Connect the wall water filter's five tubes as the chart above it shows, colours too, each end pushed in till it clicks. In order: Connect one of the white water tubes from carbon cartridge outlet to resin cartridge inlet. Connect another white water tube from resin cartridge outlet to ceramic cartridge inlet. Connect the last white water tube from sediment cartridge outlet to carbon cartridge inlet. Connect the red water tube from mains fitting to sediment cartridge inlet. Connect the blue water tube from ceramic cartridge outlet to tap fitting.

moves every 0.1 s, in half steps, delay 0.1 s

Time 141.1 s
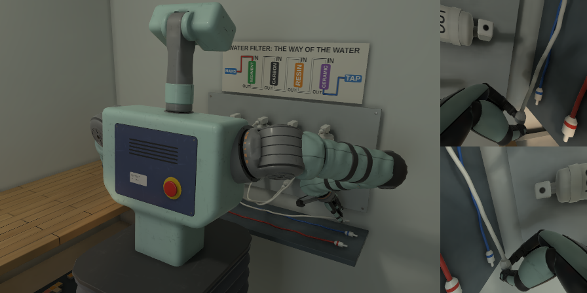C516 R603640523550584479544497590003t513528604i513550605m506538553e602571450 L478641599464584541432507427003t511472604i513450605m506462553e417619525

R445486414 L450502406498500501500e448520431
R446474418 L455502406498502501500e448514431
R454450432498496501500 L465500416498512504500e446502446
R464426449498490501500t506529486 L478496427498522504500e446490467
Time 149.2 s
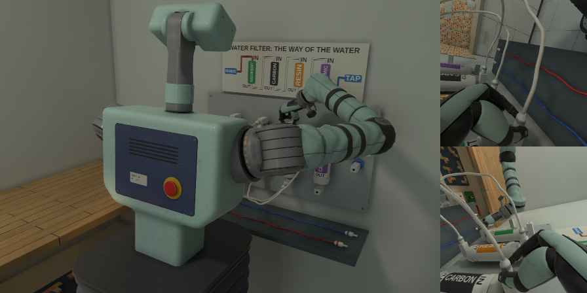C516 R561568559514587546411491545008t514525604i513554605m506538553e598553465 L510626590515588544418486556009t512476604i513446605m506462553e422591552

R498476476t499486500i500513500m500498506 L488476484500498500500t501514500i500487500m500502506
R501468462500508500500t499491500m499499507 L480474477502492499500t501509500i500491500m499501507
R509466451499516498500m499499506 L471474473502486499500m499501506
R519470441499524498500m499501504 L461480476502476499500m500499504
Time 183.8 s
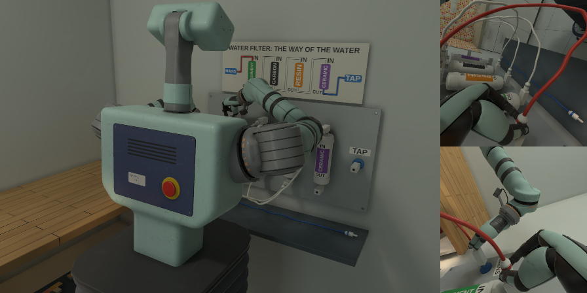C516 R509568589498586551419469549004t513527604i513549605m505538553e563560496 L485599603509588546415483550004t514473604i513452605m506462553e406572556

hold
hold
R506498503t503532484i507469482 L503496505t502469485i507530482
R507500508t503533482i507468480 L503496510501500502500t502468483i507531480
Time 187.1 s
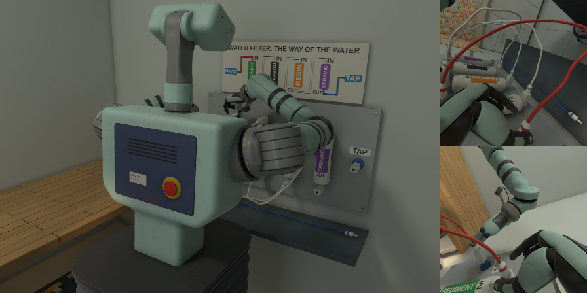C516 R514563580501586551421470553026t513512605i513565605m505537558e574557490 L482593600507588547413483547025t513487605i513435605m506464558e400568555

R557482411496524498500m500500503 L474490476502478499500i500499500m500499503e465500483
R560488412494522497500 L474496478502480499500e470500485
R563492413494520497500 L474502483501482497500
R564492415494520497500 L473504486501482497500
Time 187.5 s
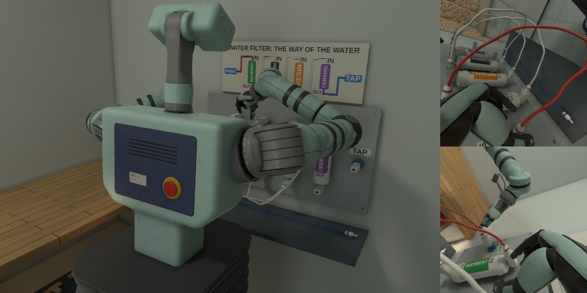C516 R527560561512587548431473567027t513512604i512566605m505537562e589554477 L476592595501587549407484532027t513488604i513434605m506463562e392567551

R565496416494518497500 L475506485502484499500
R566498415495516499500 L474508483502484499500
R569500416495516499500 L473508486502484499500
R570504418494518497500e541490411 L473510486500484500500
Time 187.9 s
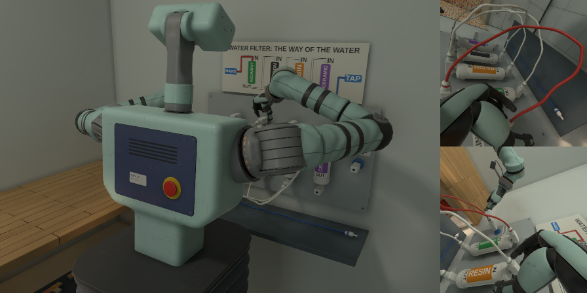C516 R541560543519588543440476576027t513512604i512566605m505537562e601551459 L470594592497587550403485520027t513488604i513434605m506463562e385565546

R571510422494520497500e534496411 L473516486499484498500
R573516426495520499500e527494403 L473520486501484497500
R573524430494520497500 L471524487502482499500
R576532435494522497500 L471528487502480499500
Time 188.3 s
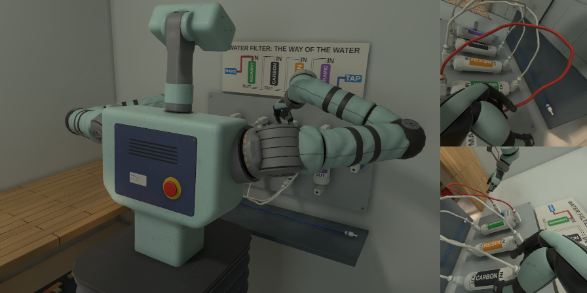C516 R557563526526589537451479585027t513512604i512566605m505537562e607549437 L464599590492587549401486507027t513488604i513434605m506463562e378564541

R576544444494524497500 L471536487503480498500
R577552453494524497500 L472542488502478496500
R574562464494524497500 L473546490501478497500
R569570476494524497500 L476550491502478499500
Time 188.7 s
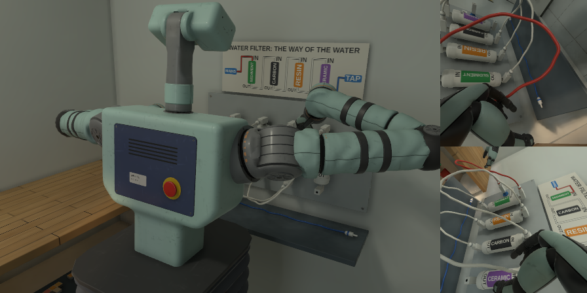C516 R571572515533590530464483592027t513512604i512566605m505537562e607549422 L458607587486586549401488493027t513488604i513434605m506463562e374565537

R563576489495524496500 L479554491502478499500
R559580498495524496500 L481554495502480499500
R557584506495524496500 L486554496503480498500
R553586508495524496500 L493554500503478498500e509564483
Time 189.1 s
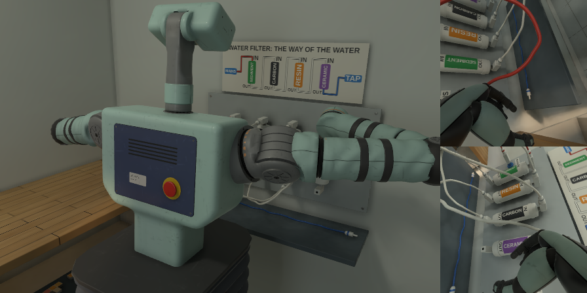C516 R586589512539590520481487597027t513512604i512566605m505537562e607554415 L453619586480586547403490477027t513488604i513434605m506463562e373572534

R551588512495526496500 L500552504502476499500
R548588516495528496500 L509550508501474497500
R545590518494530494500 L524548518502472496500
R542590520494532494500 L540544525505472497500
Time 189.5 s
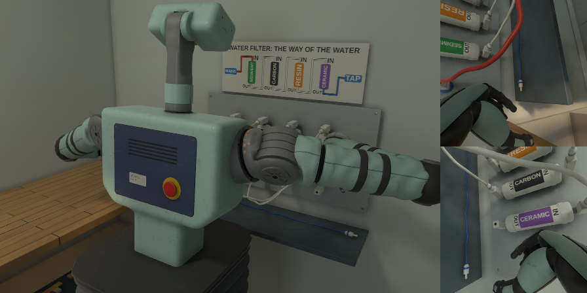C516 R599612515544590506503492600027t513512604i512566605m505537562e606571421 L454633588472586543410492457027t513488604i513434605m506463562e379590531

R536586526494534494500 L559536535505470497500
R529578530494536494500 L575528542503468498500
R521572532494536494500 L583522547502468496500
R517564534494536494500 L586518549504468495500
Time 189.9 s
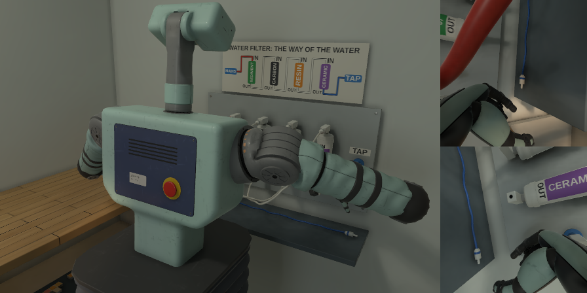C516 R607631520547588489529497596027t513512604i512566605m505537562e600586433 L467641596464586537423495437027t513488604i513433605m506463562e401605536

R516560535494534494500 L582520550505468497500
R517558537494532494500 L575522549505468497500
R515552538495522496500 L561524546504474495500
R514544536498512497500 L547526542502482496500
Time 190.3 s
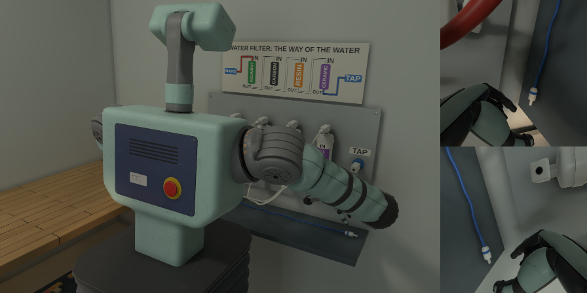C516 R612643526545586474550500587027t513512604i512566605m505537562e594594445 L482646606459586530438498421027t513488604i513433605m506463562e421608539

R513530530 L531522533502490499500
R509520523 L520516523
R503508512 L509508511
R499500503
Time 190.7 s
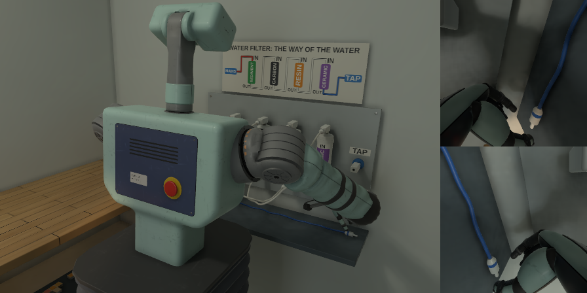C516 R615652533545585471555500584027t513512604i512566605m505537562e589596453 L490652614457586527446500416027t513488604i513433605m506463562e434606541

L499496498
hold
R500500500t500503500i500497500 L500498500t500497500i500503500
R503508498t500505500i500495500 L502506496498496497500t500495500i500505500
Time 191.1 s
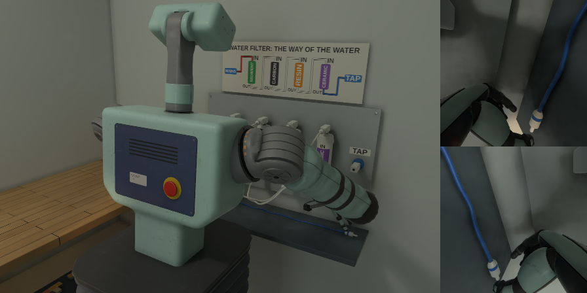C516 R615652533545585471554500584027t513512604i512566605m505537562e589596454 L491652614458586528445500416027t513488604i513433605m506463562e435606541

R506516494500502500500t500505500i500495500 L505516493495494491500i500505500
R506520494t500505500i500495500 L505520493495496491500t500496500i500505500
R504522495t500504500i500495500 L503520494497498495500t500496500i500505500
R501518497t500504500i500495500e497498506 L501518495i500505500
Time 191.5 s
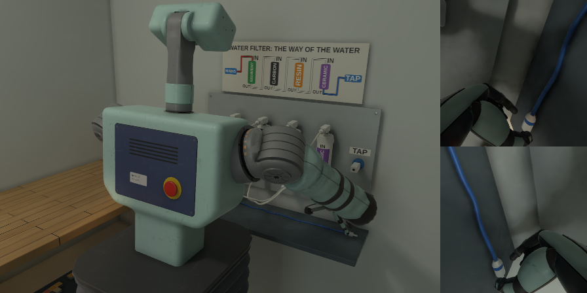C516 R616656533545585471555500583019t513517604i513561605m505537562e587597454 L492657613462589524448500415019t513483604i513439605m506463562e436607540

R500512496t500504500i500495500 L501512497t500496500i500505500
Rt500504500i500495500 L499504498i500505500
R497498499t499504500i500495500 Lt499496500i500505500
Rt499504500i500495500 Lt499496500i500505500
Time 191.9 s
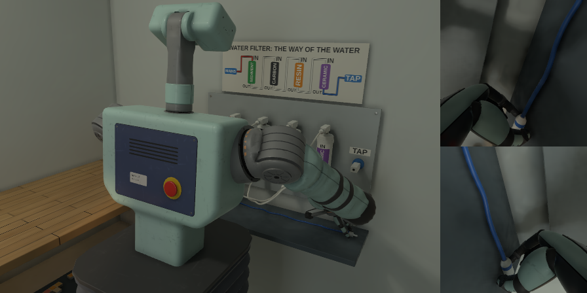C516 R617659532545585471555500584012t513521605i513556605m505537562e588597455 L492659613462589523448500415013t513480604i513444605m506463562e437607540

Rt500504500i501495500 Lt500496500i501505500
Rt500504500i501494500 Lt500496500i500506500
Rt500505500 Lt500496500i500506500
Rt501506498i501493497 Lt501496499i501506498
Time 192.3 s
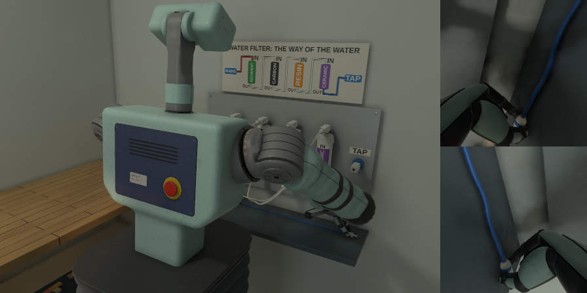C516 R616659533545585471555500584006t513525605i513551606m505537562e587597455 L492659613462589524448500415007t513476604i513449606m506463562e437607540

Rt502517493i503482492m500500498 Lt502484495i503516493m500500498
Rt503527487i505473485m500500497 Lt502478491i504521489m500500497
Rt504530486i505473485 Lt501485495i502513494
Ri505473485m500500497 Lt501487496i502512495m500500497
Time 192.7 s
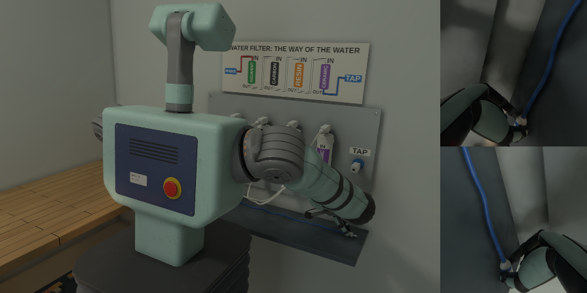C516 R617659533545585471555500584003t512527604i514549605m505537560e587597455 L492659613462589524448500415004t513474604i514452605m506463560e437607540

Rt504528487
R499494498m500500497 L498494497m500500497
R497484495 L495484491
R493472492 L490472483
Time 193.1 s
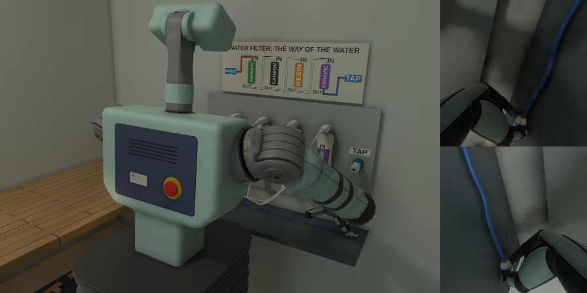C516 R617659533545585471555500584003t512527604i513549605m505537558e587597455 L492659613462589524448500415005t512474604i513451605m506463557e436607540

R486462483m500500498 L483462466m500500498e467510491
R478456474500498500500 L473460449t502485495i502514494m500500498e456518484
R466458462498492501500 L459464429t502482494i503517493m500500498e445528469
R458466448498486501500m500500498 L450472413t503480492i504520491m500500498e437534455
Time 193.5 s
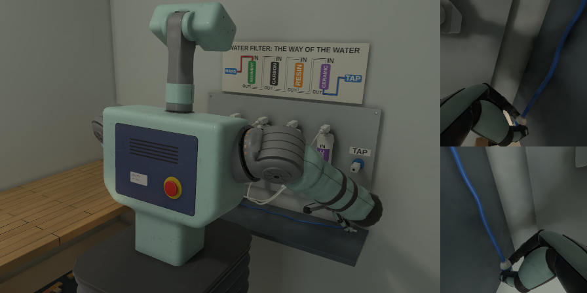C516 R613651528545585472553500584003t512527604i513549605m505537555e592596447 L487652604462589524448501415004t512474604i513452605m506463555e425612535

R454474441498482501500 L447480408500502500500t503477490i504522489e433532449
R452482440496480500500 L445490405497506499500t504474489i505525487e431526445
R452488440496480500500 L445498405497510499500t504472487i506527485e425518442
R453492439497480502500 L447502404499514498500e419508443
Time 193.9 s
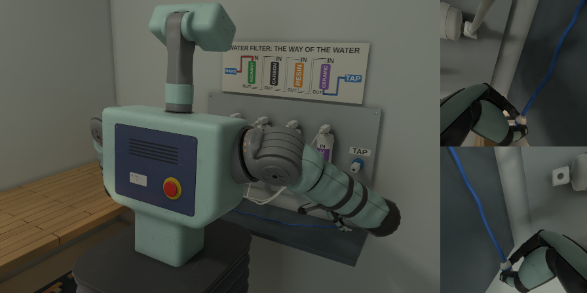C516 R604646518548584476543501590003t512527604i513549605m505537553e595595437 L477648586464590525445501416004t513474604i514452605m506463553e413617526

R452492438497480502500 L454504400501518497500e419498443
R453488439496480500500 L464504398500520496500e424492445
R457482442496478500500 L483502394497524495500e440492452
R463476448496476500500 L505502393497526495500e460496459
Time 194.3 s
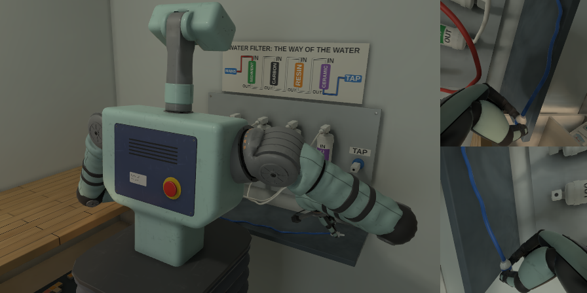C516 R594644505551584482528503596003t512527604i513549605m505537553e598592425 L467649565470591530435503424003t513473604i513452605m506463553e394617514

R470468457494476501500 L530500400500524496500e487506466
R478462466495478503500 L551498408500524496500
R487460478497480502500 L568496419497524495500
R494458485498480501500 L579494429497522495500
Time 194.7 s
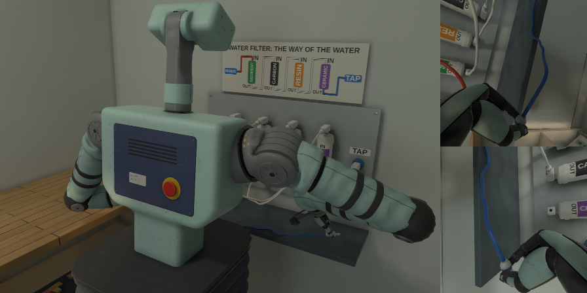C516 R587637495553584490509507599003t512527604i513549605m505537553e602582415 L475649541480592535420506440003t513473604i513452605m506463553e394620505

R499458491498482501500 L585492439500520496500e567532496
R502458496496484500500 L591490445499518494500e573528502
R504456500496484500500 L593490449499518494500e579524501
R505454501498482501500 L591488450500520496500e579520501
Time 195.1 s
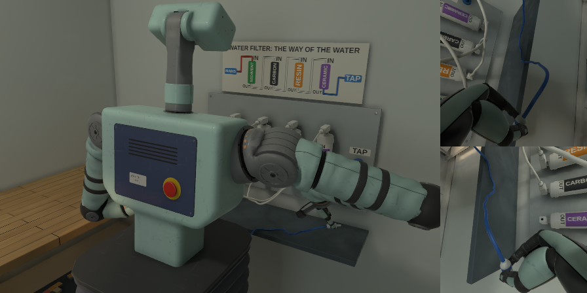C516 R587629494554584495496508600003t512527604i513549605m505537553e604574412 L493648529488592536413508450003t513473604i513452605m506463553e405625504

R505456501498482501500 L589486451500520496500e578514503
R506456503498482501500 L591484450499520494500e578508503
R507454505498480501500 L590482448499522494500e575502505
R507456505498478501500 L588480449499524494500e574498508
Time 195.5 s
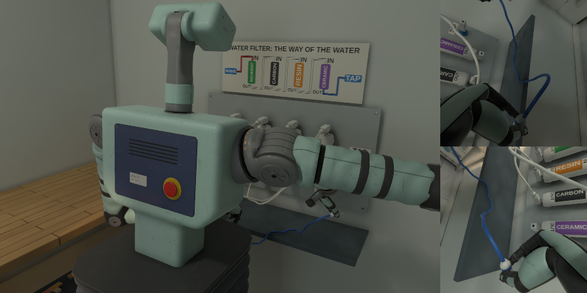C516 R589619495553585502481510598003t512527604i513549605m505537553e605560409 L516645517497593538407511466003t513473604i513452605m506463553e428629504

R509458508496478500500t505528487m500501499 L586478448498526492500e572494509
R511456512496476500500 L585474446498528492500e572488512
R513456515497474502500 L583468447499530491500e570482517
R514456517497470502500 L582462450499532491500e569478523
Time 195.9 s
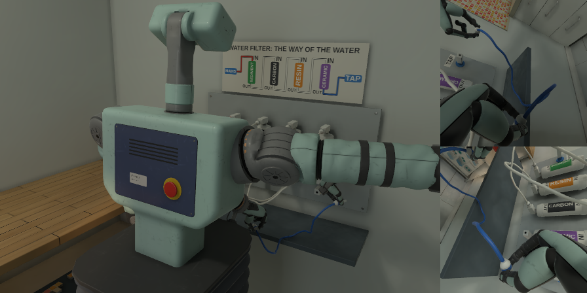C516 R591611497553585508466513593004t513527604i513549605m505538553e605552407 L534642506507593537403514482003t513473604i513452605m506463553e440627505

R516460520497468502500 L580460463497534490500e566470534
R517464522496468500500 L576458479497536490500
R517470525496466500500 L571456503498538489500
R515476526496466500500 L566456522498538489500
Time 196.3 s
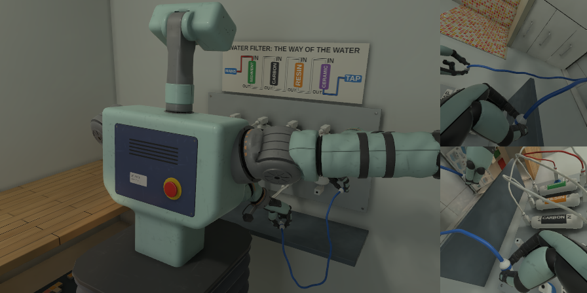C516 R596602502548586518442515580004t513527604i513549605m505538552e605546408 L555632498523592532403521510003t513473604i513452605m506463553e458618514

R515482526496466500500 L560458544497538490500
R518486527497466502500 L555460563497536490500
R519490533497468502500 L552466581498536489500
R521492536497470499500 L549476592499532491500
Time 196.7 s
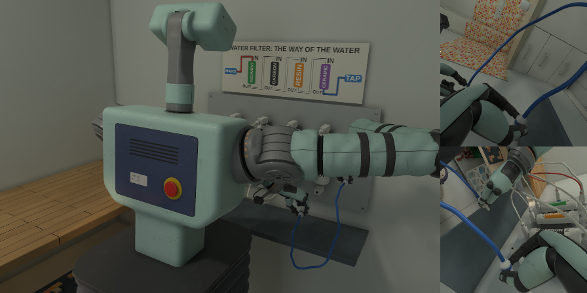C516 R600599509541587527424516562004t513527604i513549605m505538552e606549414 L569625507536590523411527537003t513473604i513452605m506463553e465603531

R521494541497478499500 L546488600499522494500
R522496543499488498500 L544498599497512495500
R520496539 L536502590
R518496531 L527506575
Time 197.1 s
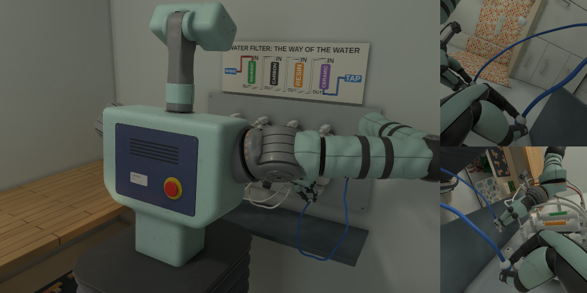C516 R605599518537588531415517551004t513527604i513549605m505538552e608554424 L580624528542589517418530549003t513473604i513452605m506463553e471590539

R511494523 L518508554
R507496517500500500500 L509504536
R502496508 L502500520
hold
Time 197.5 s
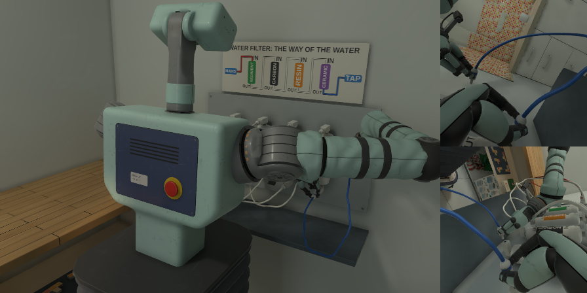C516 R608599523536588531415517550004t513527604i513549605m505538552e608556428 L584626538543589516418530549003t512473604i513452605m506463553e475587537

hold
R497496499
hold
hold
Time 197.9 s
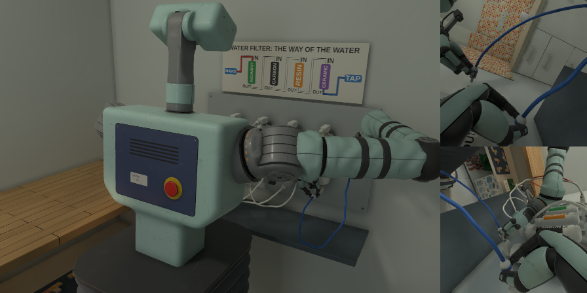C516 R608599523536588531415517551004t513527604i513549605m505538552e608556428 L584626538543589517418531549003t512473604i513452605m506463553e475587537

R496496500 L496496500
L494496501
hold
hold
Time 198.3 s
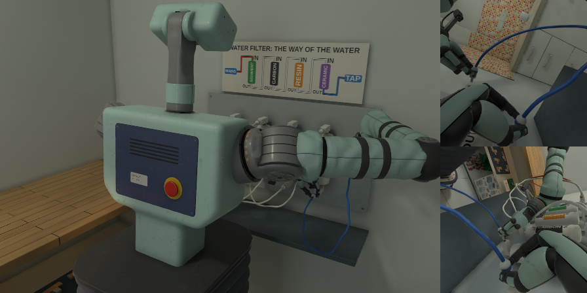C516 R608599523536588531416517551004t513527604i513549605m505538552e608556428 L584626539543589517418530549003t512473604i513452605m506463553e475587537

hold
hold
hold
hold
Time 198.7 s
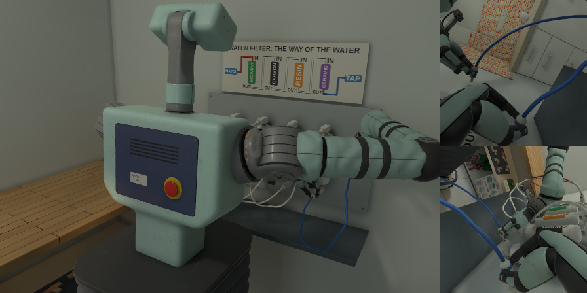C516 R608599523536588531415517551004t513527604i513549605m505538552e608556428 L584626539543589517418530549003t512473604i513452605m506463553e474588538

hold
hold
hold
hold
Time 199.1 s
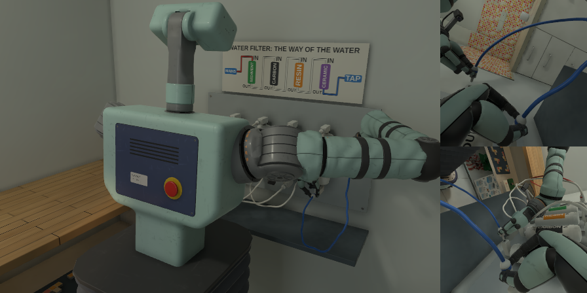C516 R608599523536588531416517551004t513527604i513549605m505538552e608556428 L584626539543589517418531549003t512473604i513452605m506463553e474588538

hold
hold
hold
hold
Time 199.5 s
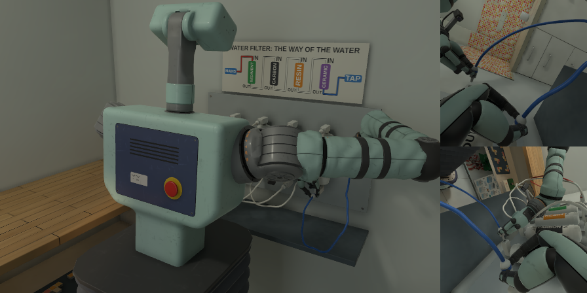C516 R608599523536588531416517551004t513527604i513549605m505538552e608556428 L584626539543589517418530549003t512473604i513452605m506463553e474588538

hold
hold
hold
hold
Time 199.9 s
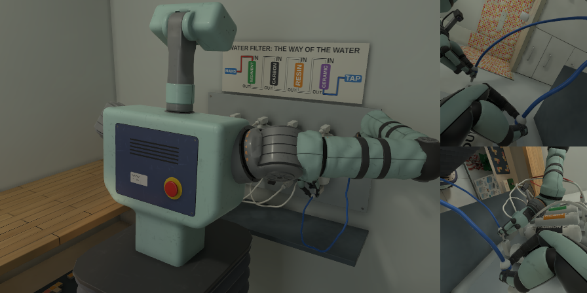C516 R608599523536588531415517551004t513527604i513549605m505538552e608556428 L584626539543589517418530549003t512473604i513452605m506463553e474588538

hold
hold
hold
hold
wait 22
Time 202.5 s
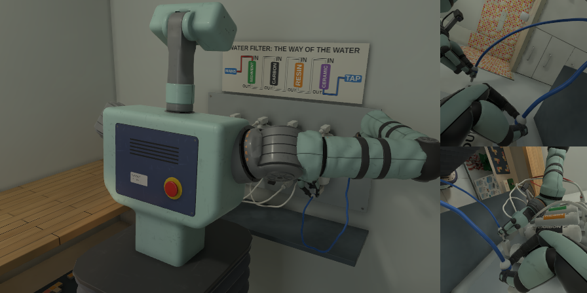C516 R608599523536588531415517551004t513527604i513549605m505538552e608556428 L584626539543589517418531549003t512473604i513452605m506463553e474588538

R497496506 L497498499
R498496513 L498498501
R501498513 L499498505
R503498512 L502496508
R503496512 L503496510
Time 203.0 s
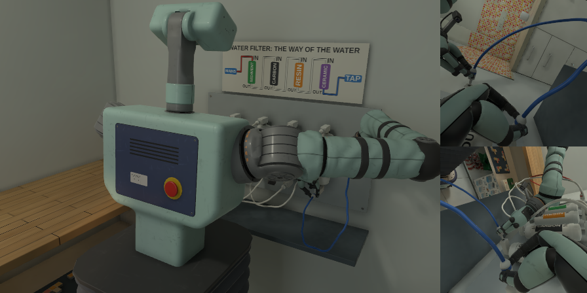C516 R609599526536588531415517551004t513527604i513549605m505538552e608556430 L584627540543589517418530549003t512473604i513452605m506463553e475587537

R504496511 L503496510
R504496511 L503496510
R504496511 L504496511
R503498510
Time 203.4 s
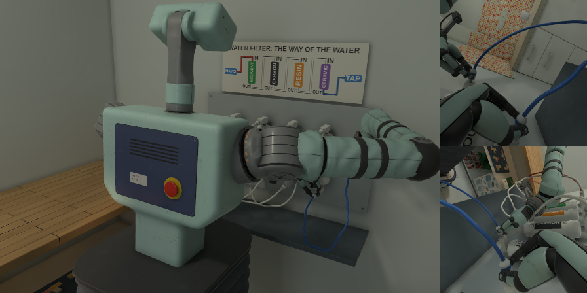C516 R610598528536588531415517551004t514527604i513549605m505538552e607557433 L586626541543589517418531549004t514473604i513452605m506463553e477587536

hold
hold
L498498504
hold
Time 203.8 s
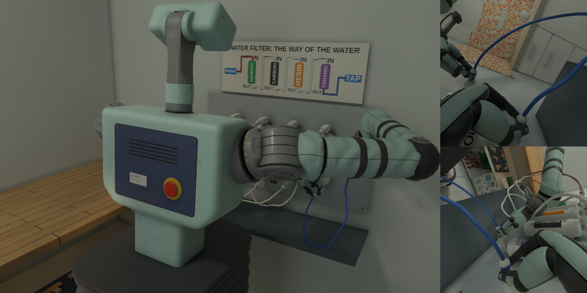C516 R610599529536588531415517551004t515527604i513549605m505538552e607558434 L586626542543589516418531549004t514473604i513452605m506463553e478586535

hold
hold
hold
hold
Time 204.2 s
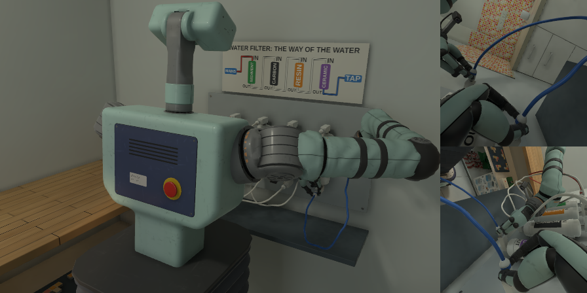C516 R610598529536588531415517551004t515527604i513549605m505538552e607558434 L586626542543589517418531549003t514473604i513452605m506463553e478586535

R504498507 L501498509
R508498509t502532484i507470482 L504498514t502469484i506530482
R509498511498500497500t502532483i507469481 L505498516502500503500t502468484
R510500513495502491500 L506500518505500509500i507531482
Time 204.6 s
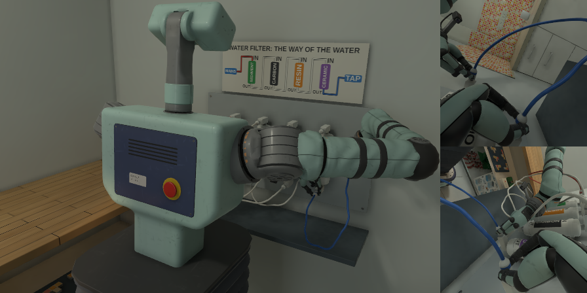C516 R611598529536588531415517550004t515527604i514549605m505538552e607558435 L587626543543589516418531549003t515473604i514452605m506463553e479586534

R509502516493502483500 L506502518509500516500i506531481
R507502517489500477500 L507502517512498521500
R507502517486500476500 L508502518514498524500e538452482
R509500516488502479500 L506500515512498521500e536454482
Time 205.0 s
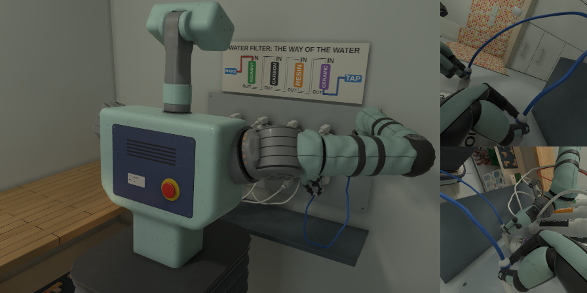C516 R611599530548584525418532549003t515528604i514549605m505538552e607556440 L587626544532592523416517551003t515473604i514452605m506463553e487577531

R509500511499502498500 L502498515503498501500e507482500
R510498510510500517500t500531484 L500500516490500483500e481514515
R510498510514500524500 L498502517485500474500
R509498508516502523500 L497502515485498474500
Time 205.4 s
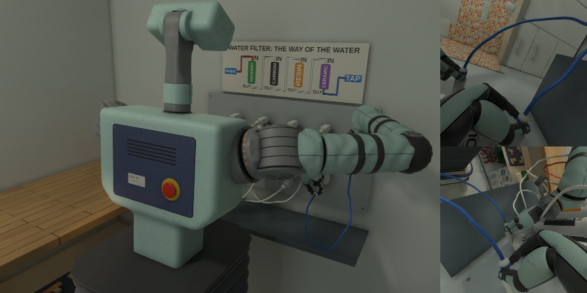C516 R612599530547585525418531549003t515528604i514549605m505538552e607556440 L588626544532592523416517551004t517474604i514452605m506463553e486577532

R505498504512502516500t502532484 L496500509491498484500
R498498501e502494487 L496498500
R497498502 L496498498
R498498501 L496498500499500498500
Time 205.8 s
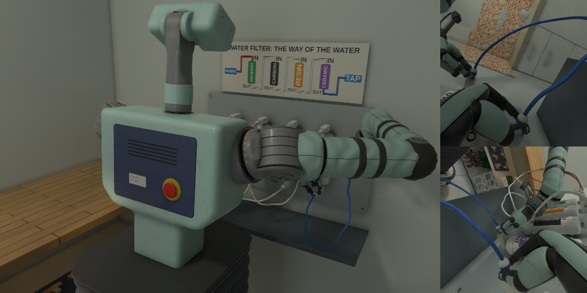C516 R612598530537588531416517551003t515527604i513549605m505538552e607558436 L587626544543589517418530549004t516474604i514452605m506463553e480582535

R498498501
Lt503468484
Rt504533482
Rt502526489i505476487 L498498501t502475490i505524487
R497498499t500509497i501491497 L496498498t500491498i501509497
R496498498t500499500i500501500 L495498496t500501500i500499500
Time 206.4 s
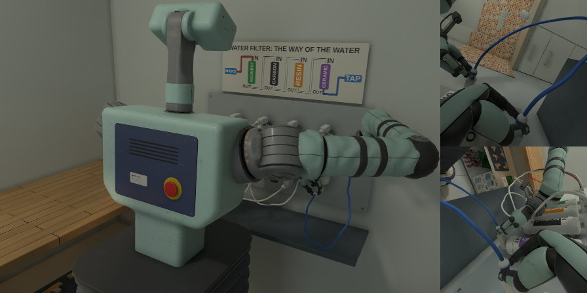C516 R611598530537588531416517551004t514527604i513548605m505538552e607557435 L587626544543589517419530549004t515474604i514452605m506463553e480582536

R496498498t500499500i500501500
Rt501499500i500502500 Lt500501500i500498500
Rt501498500i500502500 Lt500502500i500498500
R496494498t501495500i500505500m500500501 L494494497t500505500i500494500m500500501
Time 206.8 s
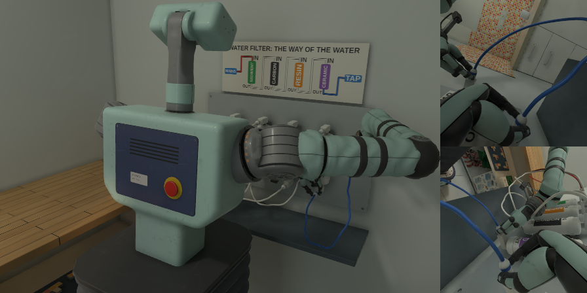C516 R611599530537588531416517551008t514524604i513551605m505538552e607557435 L587627544543589517419531549008t515477604i513449605m506463553e479583536

R491486492t499489500i499511500m500499505 L488484491t499511500i500487500m500501504
R485476486t499488500i500514500m500499504 L480474486t499511500i500485500
R478468478t499492500i500511500m500499506 L470466476i499489500m499500505
R473464469t499496500i500506500m500500505 L461460460t499503500m499500505
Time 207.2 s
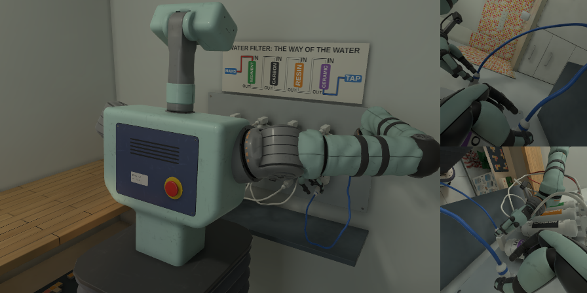C516 R609595527537588531416517551025t514513604i513564605m505537557e608554431 L584622541544588517418531549025t514487605i513435605m506464557e474581542

R472466460m500500505 L452460440m500500505
R472470456m500500503 L445462425m500500503
R472476456 L445468416
R475480457 L445472416m500500501
